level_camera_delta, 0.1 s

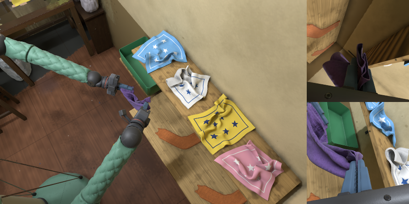R -55 963 447, 24 41 88, 46 -84 27, 3. L -145 1061 588, 96 18 -23, 27 -85 45, 4. Base. Camera 2079, -2 90 43, 100 2 0

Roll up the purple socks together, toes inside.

R502509493500499494497 L496480505518504494499 B500500500
